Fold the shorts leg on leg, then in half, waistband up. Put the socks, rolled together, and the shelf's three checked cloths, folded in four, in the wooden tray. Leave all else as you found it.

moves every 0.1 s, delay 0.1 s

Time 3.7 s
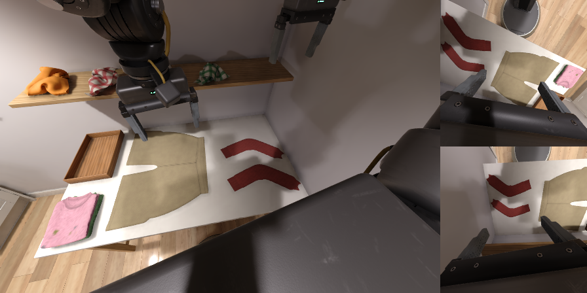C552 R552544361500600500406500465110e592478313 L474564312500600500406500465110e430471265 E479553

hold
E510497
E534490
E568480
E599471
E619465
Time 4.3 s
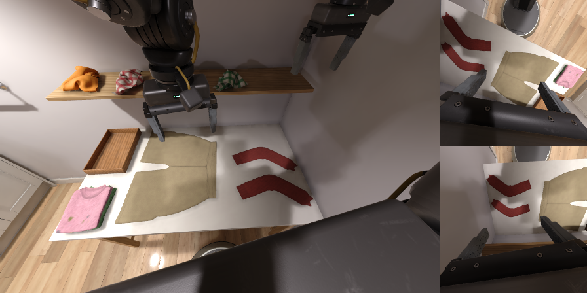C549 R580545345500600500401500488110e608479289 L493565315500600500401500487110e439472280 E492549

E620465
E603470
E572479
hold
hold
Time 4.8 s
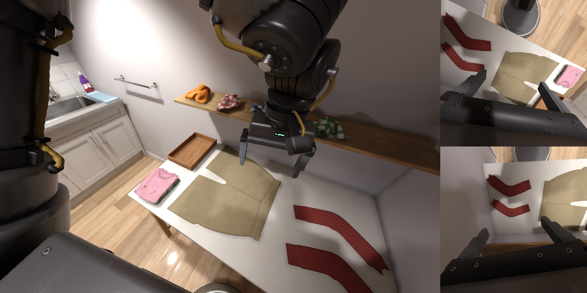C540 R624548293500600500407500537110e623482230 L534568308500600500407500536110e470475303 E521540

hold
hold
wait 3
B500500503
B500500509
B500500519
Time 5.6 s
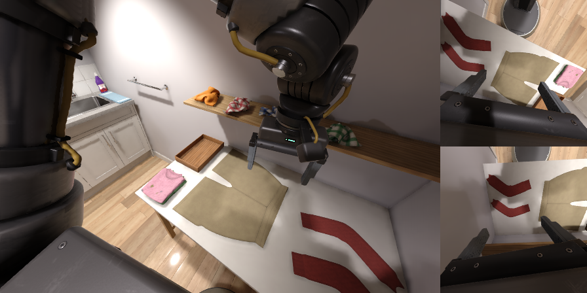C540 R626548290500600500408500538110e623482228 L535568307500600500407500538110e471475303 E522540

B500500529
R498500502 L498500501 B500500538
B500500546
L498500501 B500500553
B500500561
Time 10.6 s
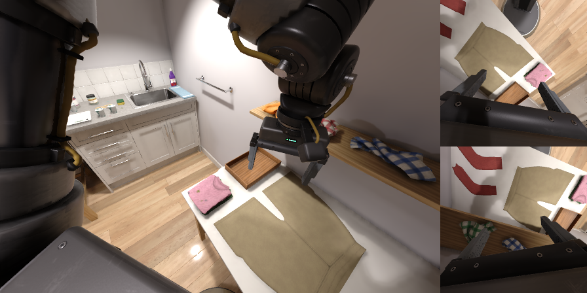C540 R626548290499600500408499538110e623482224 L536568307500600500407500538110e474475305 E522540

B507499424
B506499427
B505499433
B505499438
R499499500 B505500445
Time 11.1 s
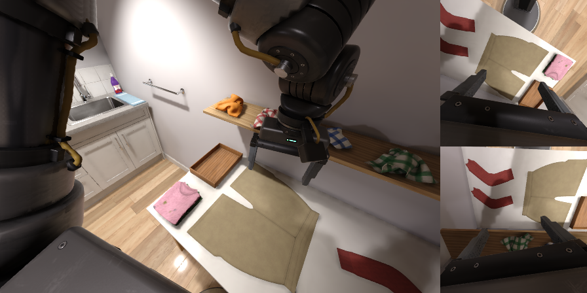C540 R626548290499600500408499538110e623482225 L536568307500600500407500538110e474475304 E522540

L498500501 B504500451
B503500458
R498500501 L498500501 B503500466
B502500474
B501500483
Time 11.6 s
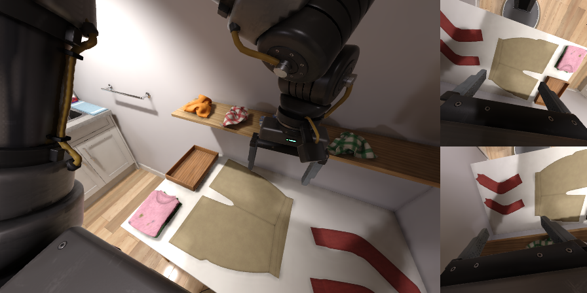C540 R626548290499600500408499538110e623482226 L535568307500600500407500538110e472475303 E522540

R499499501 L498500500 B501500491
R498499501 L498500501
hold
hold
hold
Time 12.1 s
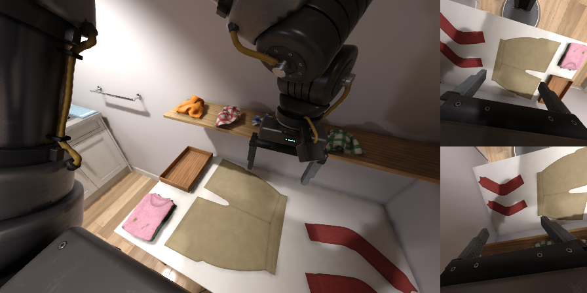C540 R626548290500600500408500538110e623482227 L535568307500600500407500538110e472475303 E522540

hold
E496501
E479508
E451518
E427527
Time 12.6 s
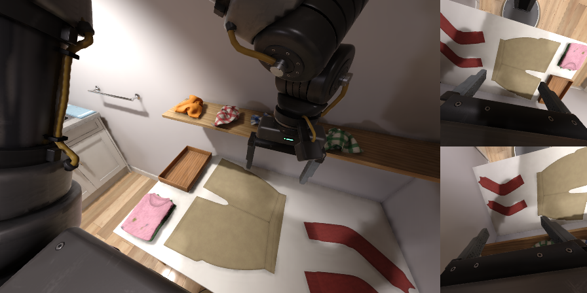C540 R624548293499600500407499536110e623482230 L533568308500600500407500536110e470475303 E521540

E419529
E435524
hold
hold
hold
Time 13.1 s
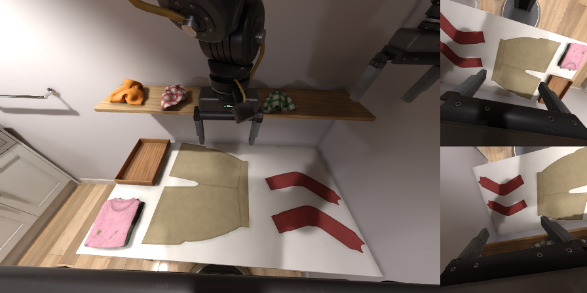C548 R595545333499600500400499502110e615480273 L504566316500600500400500501110e447473288 E501548

hold
hold
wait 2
L500500500
L499501502500497499500
L498503507501492497500
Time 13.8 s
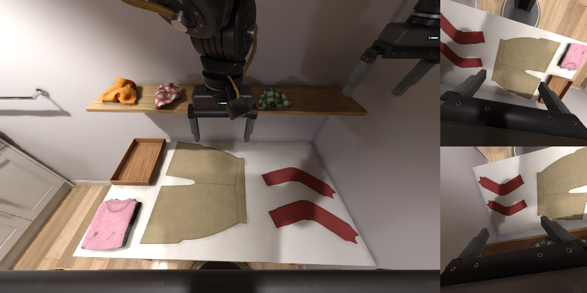C548 R594545334500600500400500501110e615480275 L504566316500600500400500500110e446473288 E500548

L497505512502487496500
L496507516502482494500
L495510520501477492500e478515521
L493513525501471490500e472520526
L489516530501466489500e470523526
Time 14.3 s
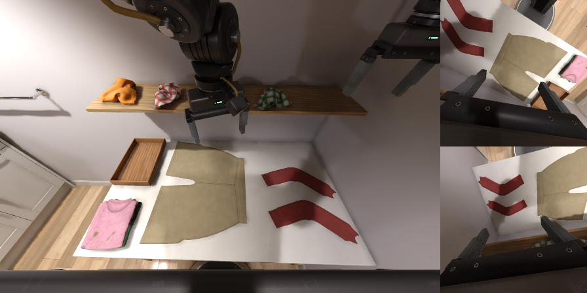C548 R594545334499600500400499501110e615479275 L502569324510599504406511467110e436479298 E500548

L485518532501463489500e467526526
L481521534500459488500e464531526
L476525535499455487500e461535525
L472529535498453486500e460538522
L466532535497451486500e459542519
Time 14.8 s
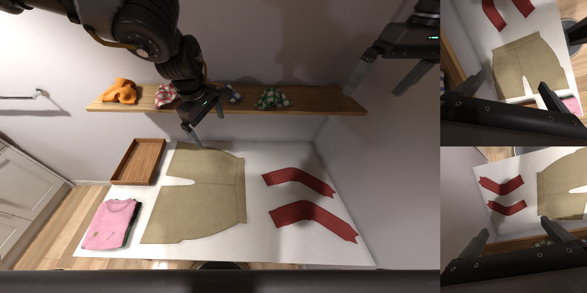C548 R594545334499600500400499501110e615480275 L492581342525595517459526413110e416497311 E500548

L461535533497450486500e459545515
L456537529497450487500e460546511
L452539524497451487500e461545506
L450540519498453488500e463545502
L449538513499455489500e466543498
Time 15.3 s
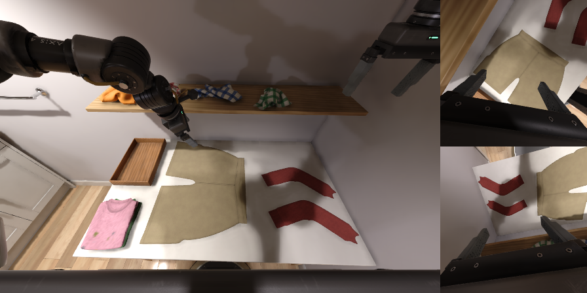C548 R594545334499600500400499501110e615480275 L469601358524591535551519416110e395521316 E500548

L450536509499458490500e469539495
L453533505500462491500e473535493
L456531501501467493500e476530491
L461526498501472494500e479527490
L466521497501476495500
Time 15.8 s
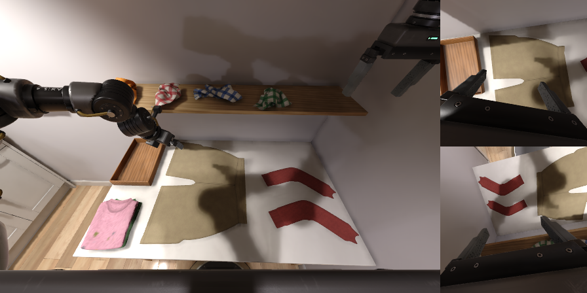C548 R594545334500600500400500501110e615480275 L444620361510588547596505471110e381540312 E500548

L473516496502481496500
L481511497502487498500
L489506498501493499500
L496502499500497500500
hold
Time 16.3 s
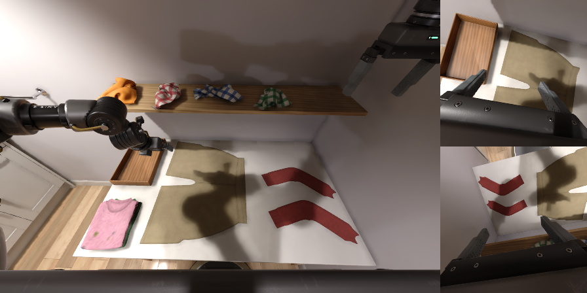C548 R594545334500600500400500501110e615479275 L433626360502586550600500497110e377544309 E500548

hold
hold
hold
B500500506
L500500500 B500500518
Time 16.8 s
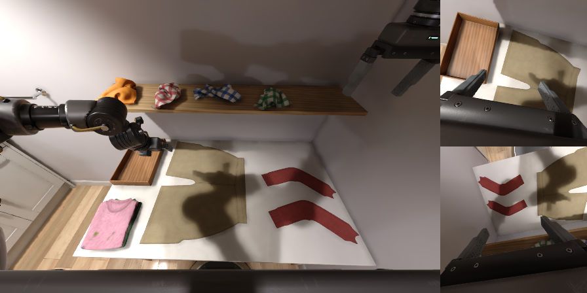C548 R594545334499600500400499501110e615479275 L433626360501587550600500497110e377544309 E500548

R499500500 L499500500 B500500533
B500500547
R496499501 L497501499 B500500558
L497501499 B500500567
L498500499 B500500571
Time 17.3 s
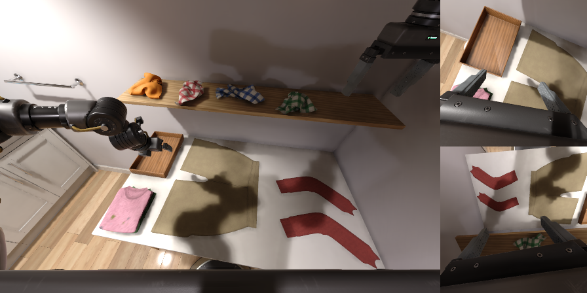C548 R593545334499600500400499501110e616479272 L432626360501587550600500497110e379544312 E500548

B500500574
R500500499 B500500573
B500500570
B500500565
B500500556
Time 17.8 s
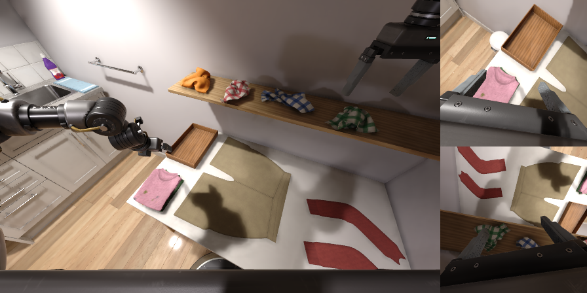C548 R593545334500600500400500501110e616479272 L432626360501587550600500497110e379544312 E500548

R501500499 B500500545
R502500499 B500500531
L502499500 B500500516
R504500499 L504499501
hold
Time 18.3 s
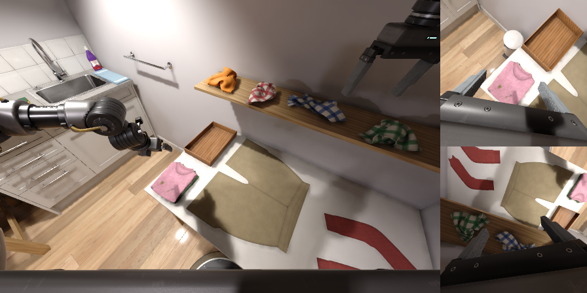C548 R594545334500600500400500501110e615479275 L433626360501587550600500497110e377544309 E500548

hold
hold
hold
R500505492500497500497e505499492
R502511483500494500500e511499483
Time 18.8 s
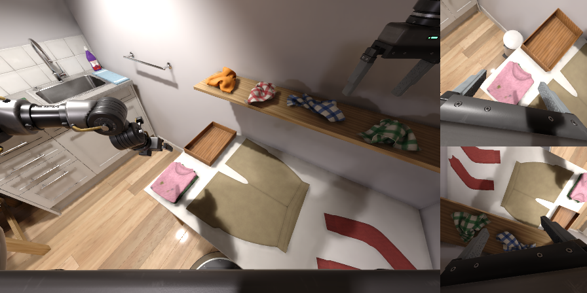C548 R594546333500600500400500499110e616479273 L433626360501587550600500497110e377544309 E500548

R503517473500490500492e516500475
R504522467500488500490e521504474
R503524466500487500500
R502525469500487501495
R500526475500487501500
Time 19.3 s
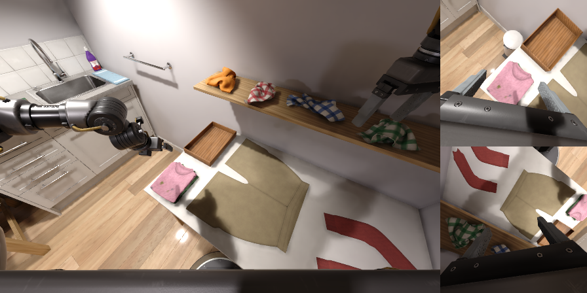C548 R595556319500600500402500480092e624481264 L433626360501587550600500497110e377544310 E500548

R500527479500487500496
R499528483500487500500
R498529487500487500497
R497530490499487500500
R497530492499486500496
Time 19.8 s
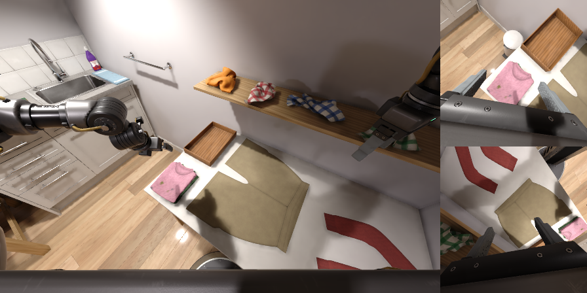C548 R595573309500600500411500455085e635490261 L433626360501587550600500497110e377544310 E500548

R497531493500486500500
R497531493500486500497
R498532492500486500500
R498532492500486501497
R498530494500487501500e507518515
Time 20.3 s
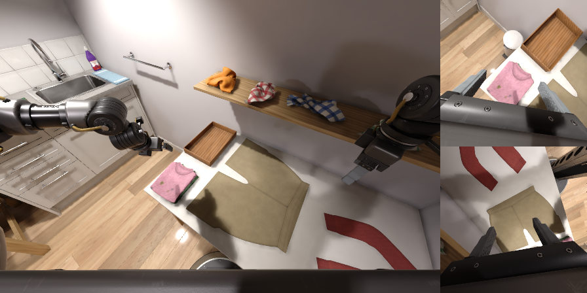C548 R593591305500600500426500433075e638497268 L433626360501587550600500497110e377544309 E500548

R497528495500489500500e497505515
R497527496500489500496e471473513
R497524496500490500500e446450514
R498520497501492500500e444459518
R499521499501492500497e469488522
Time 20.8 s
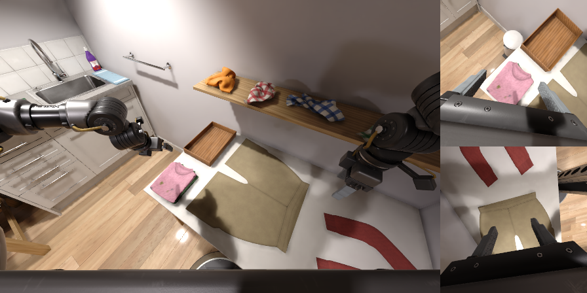C548 R592604302500600499440500420071e626489275 L433626360501587550600500497110e377544309 E500548

R501529499500489501500e492512528
R503537498500487501497e500525533
R502539497501486501500e503531533
R499539496501486500496e512540529
R497539496501486500500e521550524
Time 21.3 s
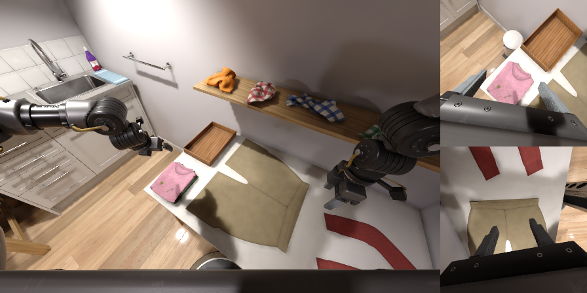C548 R592622301500600500460499409061e618494291 L432626360501587550600501497110e376544309 E500548

R498535498501488500500e523550517
R500528499500491500500e518541511
R501519500500494500500e513529505
R501509500
hold
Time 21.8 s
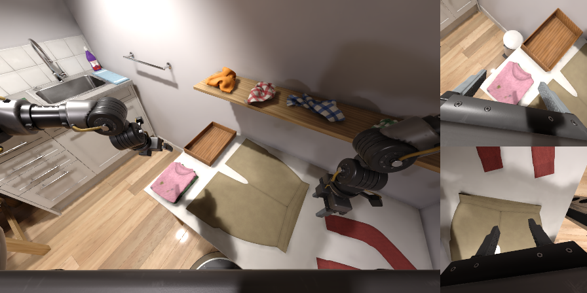C548 R592637301500600500476500403061e628516299 L433626360501587550600500497110e376544309 E500548

hold
hold
R500500500500499500500
hold
R501500500
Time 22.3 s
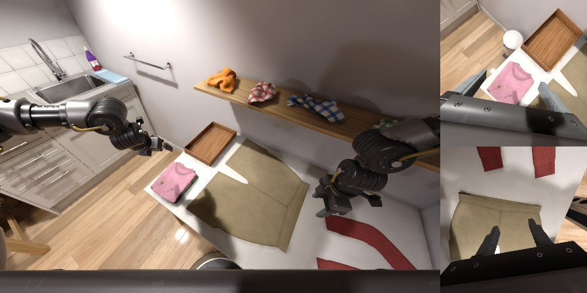C548 R592637301500600500477500403061e629517300 L433626360501587550600500497110e377544309 E500548

R503498500501501499500
R507497501
R511496501501501498500
R515495501502501498500
R519494501502502497500
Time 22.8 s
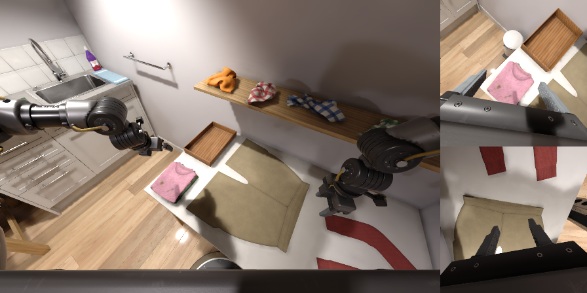C548 R596636301502600501476502403061e631516297 L433626360501587550600500497110e377544309 E500548

R523493501503502497500e509491483
R525492500503502497500
R527491499503503496500
R528491497503503496500
R530491494503503496500e515493472
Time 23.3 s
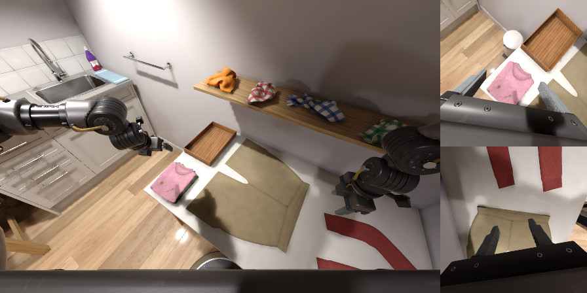C548 R609631301508599506472508404061e638512287 L433626360501587550600500497110e377544309 E500548

R530492492503503496500e515494470
R529494490502504497500e516498468
R526496487502504498500e517502465
R524498485502503498500
R520502484501502499500
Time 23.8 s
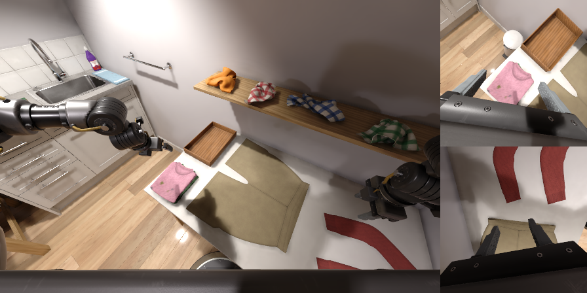C548 R625628294513599511466515407061e649512265 L433626360501587550600500497110e377544309 E500548

R516505483501502501500e517515464
R512508483501501502500e518521462
R506512483500499502500e517525467
R501515484499498503500e514528473
R494518486499497504500e513532476
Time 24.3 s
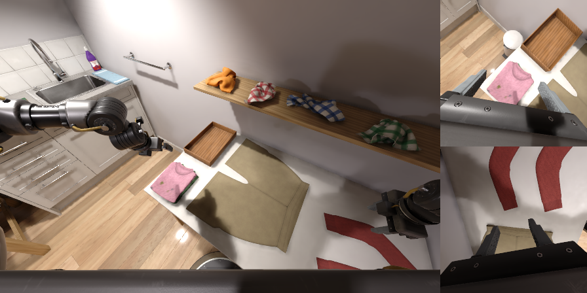C548 R630633286509599511465514407061e657523247 L433626360501587550600500497110e377544310 E500548

R488519489500495505500e511535479
R483521492500493506500e509539484
R479521495499491506500e508540490
R474521498499489506500e506540496
R470520501500487506500e504540503
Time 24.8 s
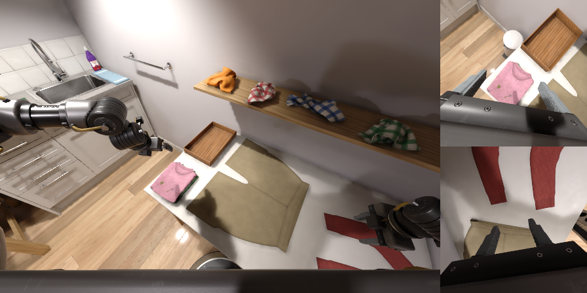C548 R620645282496599511478510403061e662544240 L433626360501587550600500497110e377544310 E500548

R469518504500485505500e501538509
R468515507501483505500e500534515
R467514509501482504500e498533520
R469511510501481503500e496527525
R470508512502480502500e494522529
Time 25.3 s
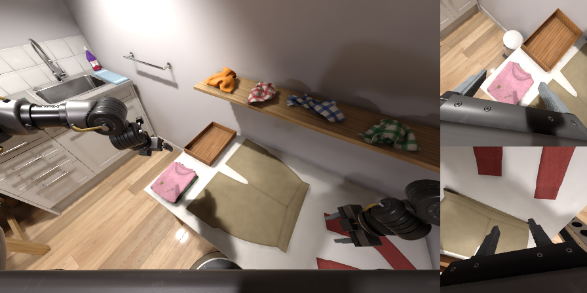C548 R603653285485598509509510401061e661562248 L433626360501587550600500497110e377544309 E500548

R472505513502479501500e493519531
R476503512502479499500e492515532
R479502513503479498500e490510534
R483500513503479497500e489504534
R487498514503480496500e488500534
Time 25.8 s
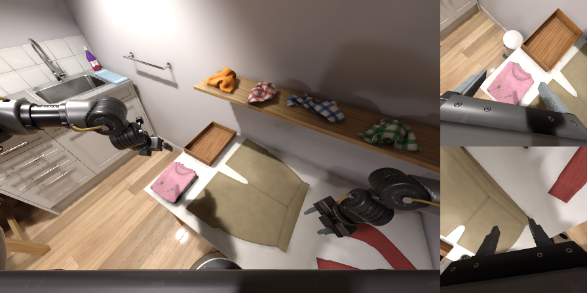C548 R591655292483598507543514411061e657569262 L433626360501587550600500497110e377544309 E500548

R490497514503480495500e489496533
R493496514503481494500e489493532
R497495514503482494500e488490528
R499494513503484493500e488489527
R501494512503485493500e488487525
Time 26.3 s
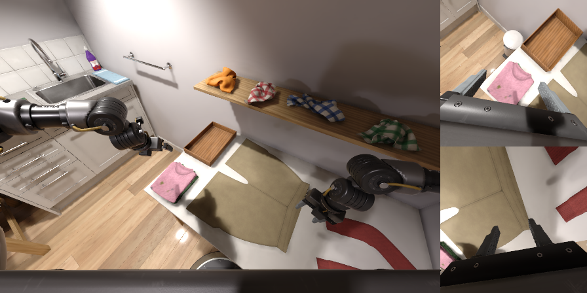C548 R588653300492599507576511435061e649565282 L433626360501587550600500497110e377544309 E500548

R503493512503487493500e489488521
R504493512502488493500e490488519
R505493510502489494500e491486515
R505494509502491495500e491487512
R505494508502493495500e493489511
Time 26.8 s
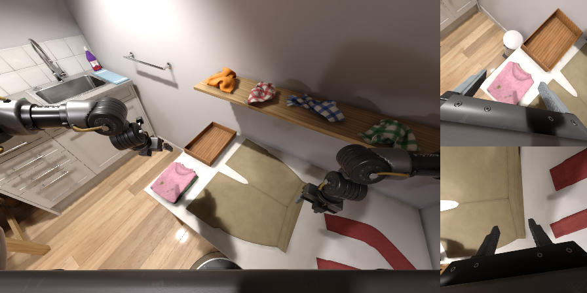C548 R590649306500599511588505453061e645559290 L433626360501587550600500497110e377544309 E500548

R504495507501494496500e495492508
R503496505501496497500e496494506
R502498503501497498500e497495504
R501499501
R501499500500500499500
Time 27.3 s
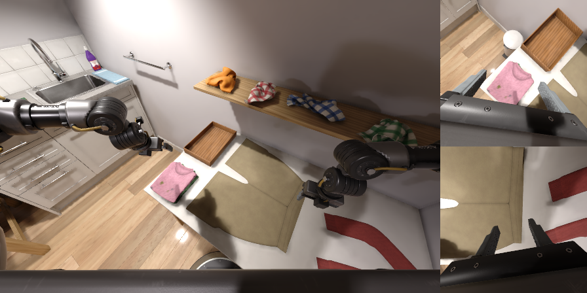C548 R591647309505599513592500461061e643555294 L433626360501587550600500497110e377544309 E500548

hold
R500500500
hold
R499500501
B500500499
R499500501 L501500500 B500500497
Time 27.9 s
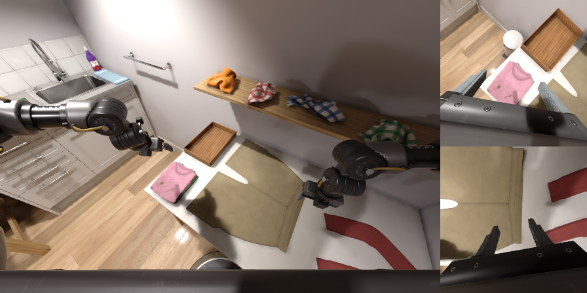C548 R591647309506599513592500460061e642555295 L433626360501587550600500497110e377544309 E500548

R498500501500499500500 L503500501 B500500495
R498500501 L504500502500501500500 B500500494
R498500502 L504500502 B500500492
R497500503500499500500 L504500502500501500500 B500500491
R495500504500498500500 L504500502 B500500489
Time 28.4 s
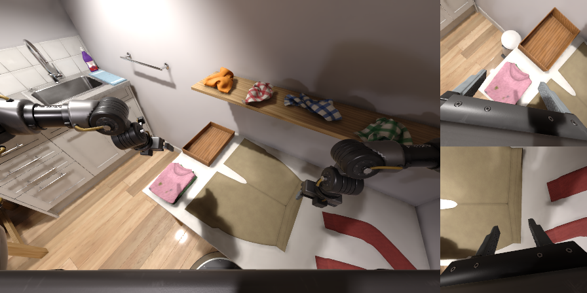C548 R590647310506599513592500461061e641555296 L434627361502587550600500496110e378544311 E500548

R494500505 L503500501 B500500488
R494500506500498500500 L503499501500501500500 B500500486
R493500507500497500500 L503499501 B500500485
R492500507500497500500 L503500501 B500500485
R490499508500497500500 L503500501 B500500483
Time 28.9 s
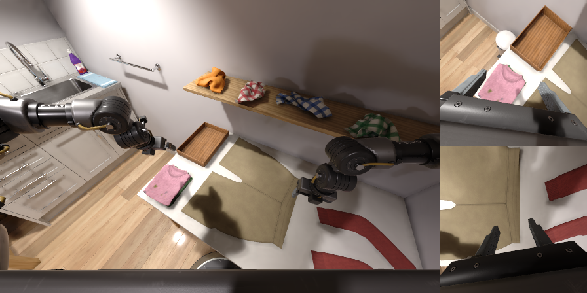C548 R587648313505599513594500465061e639555299 L436626361502587550600500495110e379544311 E500548

R489499509500497500500 L503500501500501500500 B500500482
R489500510500497500500 L503500502 B500500481
R488500510500497500500 L503500501 B500500480
R488500509500496501500 L503500501 B500500479
R487500510500496501500 B500500478
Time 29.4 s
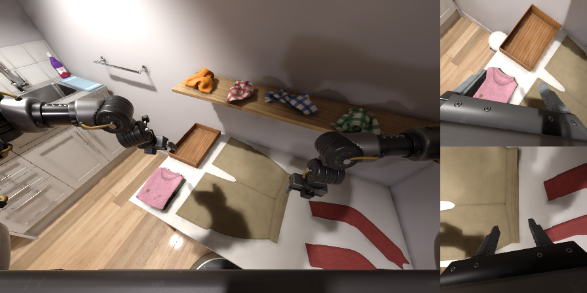C548 R581647318504599513596500471061e633555305 L438627362503587550600500494110e381545313 E500548

R486500510500496500500 L502499501500501500500 B500500477
R485500511500496500500 L502499501 B500500476
R484500511500496500500 L501500501 B500500476
R483500511501495500500 L501500500 B500500476
R482499511501495500500 B500500476
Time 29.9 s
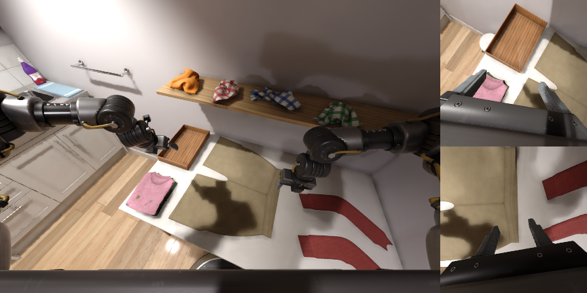C548 R573648324503599513598500478061e626555311 L438626363503587550600500493110e382545314 E500548

R482499511500495500500 L501500500 B500500475
R482500511500495500500 B500500476
R482500511500495500500e482498511 B500500475
R481500510500495500500e482495512 L500500500 B500500475
R481499510500496500500e483497511 B500500475
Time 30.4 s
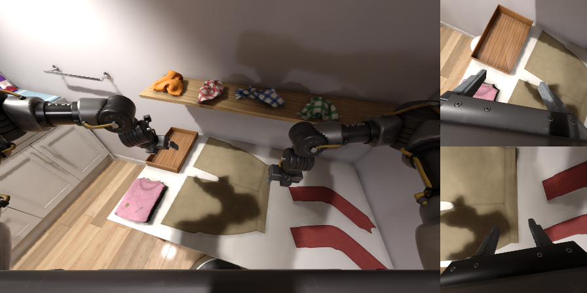C548 R563648330502599514599500488061e616555317 L439627363503587550600500493110e382545314 E500548

R481499509500495500500 B500500476
R481499509500495500500 B500500476
R481501508500495500500 L499500499 B500500477
R481500509501495500500 B500500477
R481500508501496500500 L499500499 B500500478
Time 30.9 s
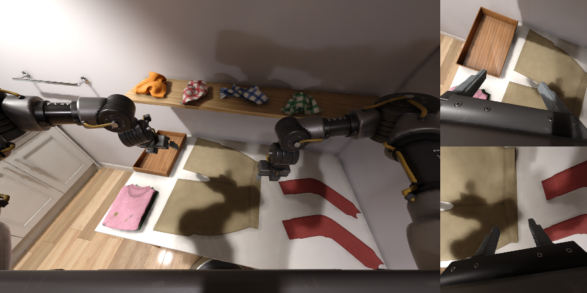C548 R552647335501599514600500497061e607554322 L439626363503587550600500493110e382544314 E500548

R481500507500496500500 L499500499 B500500479
R482500506500496501500 L498500499 B500500480
R483499506500496501500 L498500499 B500500481
R483499506500495500500 L498500499500499500500 B500500481
R484500505500496500500 L498500499 B500500482
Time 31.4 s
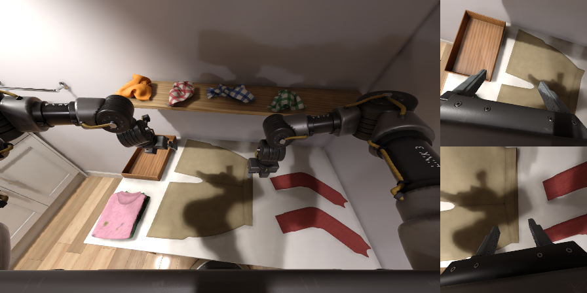C548 R544647338499599514600500504061e599555326 L438626362503587550600500493110e380544312 E500548

R485500504500497500500 L498499499 B500500484
R486500504500497500500 L497499498 B500500486
R486500504500496500500 L497500498 B500500487
R487500503500497500500 L497500498500499500500 B500500487
R489499503501497500500 L497500499 B500500489
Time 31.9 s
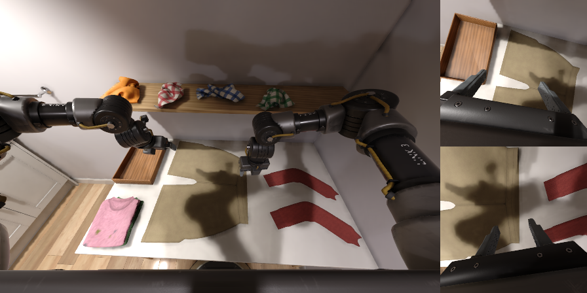C548 R535647341498599513599500512061e591555328 L436626362503587550600500494110e380544312 E500548

R490499502 L497500499 B500500491
R490500502500498500500 L497500498500499500500 B500500492
R492500502500498500500 L497500498 B500500493
R493500502500498500500 L496500498 B500500495
R494500501 L496500498
